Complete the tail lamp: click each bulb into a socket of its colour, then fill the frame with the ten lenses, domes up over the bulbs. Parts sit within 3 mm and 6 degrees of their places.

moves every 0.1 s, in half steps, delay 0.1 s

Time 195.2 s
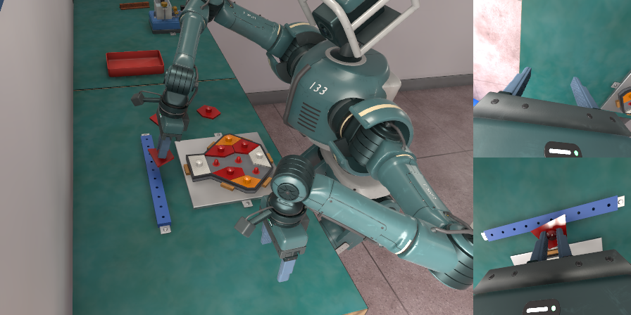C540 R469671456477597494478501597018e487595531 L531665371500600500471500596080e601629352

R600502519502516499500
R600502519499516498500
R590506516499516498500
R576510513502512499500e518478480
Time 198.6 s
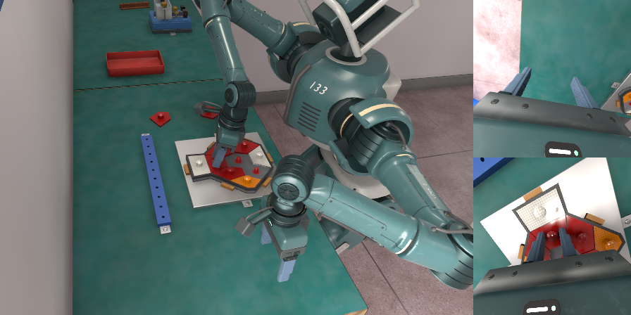C540 R499679461477597498495501600028e491590525 L531665371500600500471500596080e601629352

R477454528499504496500
R457464554500508494500e497492579
R442480570501510491500e495504590
R436492577503510490500e494514595
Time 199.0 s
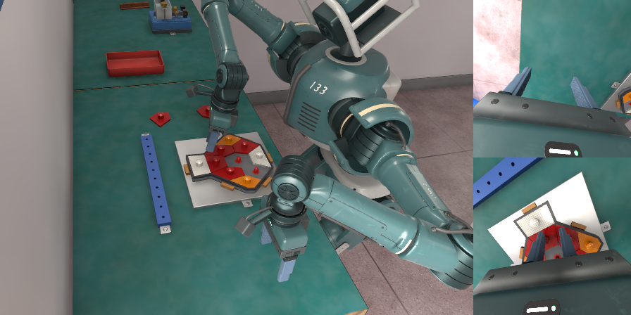C540 R491672471481598499500501600028e491588540 L531665371500600500471500596080e601629352

R435498579501512491500e495522592
R435500579501512491500e500524588
R435502579501512491500e504526582
R434500578501510491500e508528576
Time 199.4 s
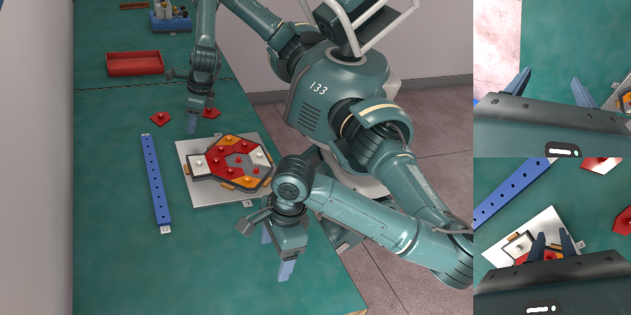C540 R479672486487599500507501600028e491592555 L531665371500600500471500596080e601629352

R436500577501510491500e512526568
R435500579499512492500e513528561
R433504580499512492500e513528555
R436508577499512492500e509530544
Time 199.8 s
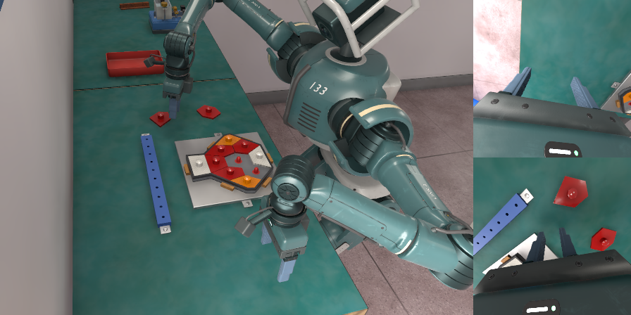C540 R463672506495600500517501599028e494600573 L531665371500600500471500596080e601630352

R447522562502510493500e501540536
R459536548500508494500e494544524
R476536527500506496500e494530511
R491526510
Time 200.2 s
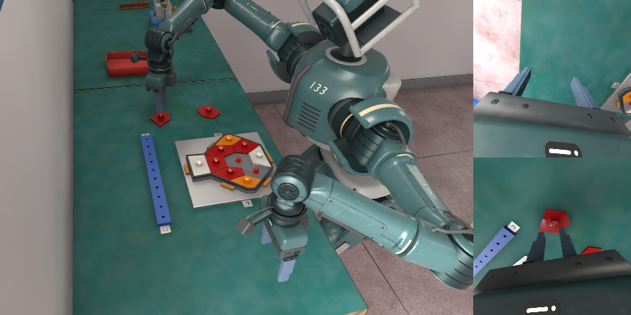C540 R454678517500600500523500597028e493608579 L531665371500600500471500596080e601629352

R498514501500502500500
hold
hold
hold
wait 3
